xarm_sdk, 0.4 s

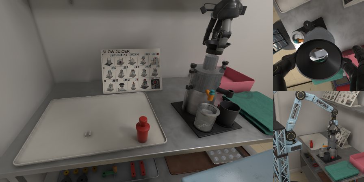R 595 -191 369, 0 0 -100, 87 -50 0, 84, tips 0 -59 175, 30 95 176, 0 49 177, -30 95 176. Camera 83 333 500, 83 -24 -51, -28 -96 1
arm.set_servo_cartesian([594.8, -191.1, 368.9, -179.7, 0.0, 60.3])
arm.set_gripper_position(472)
arm.move_thumb(0.0, -58.7, 175.4)
arm.move_index(30.3, 95.0, 176.2)
arm.move_middle(0.0, 49.1, 177.1)
arm.move_ring(-30.3, 95.2, 175.8)

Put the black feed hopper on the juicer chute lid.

arm.set_servo_cartesian([596.3, -189.6, 361.7, -179.9, 0.1, 60.2])
arm.set_gripper_position(391)
arm.move_thumb(0.0, -46.2, 175.3)
arm.move_index(30.3, 94.9, 176.3)
arm.move_middle(0.0, 30.5, 175.5)
arm.move_ring(-30.3, 95.7, 175.5)
